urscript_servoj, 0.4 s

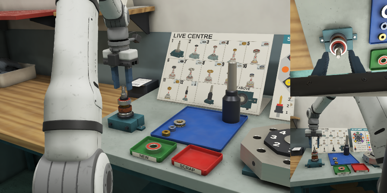R joints -32 24 92 0 65 29, 523 289 149, 0 0 -100, 5 -100 0, 42. Torso joints 425. Base. Camera -218 -379 446, 75 58 -32, 60 -80 -6
servoj([-0.5592, 0.4143, 1.5977, -0.0036, 1.1325, 0.5093])
rq_move(158)
set_torso([0.425])
set_base([0.000, 0.000, 0.0000])

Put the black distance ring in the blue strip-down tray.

servoj([-0.5581, 0.4460, 1.6476, 0.0014, 1.0492, 0.5053])
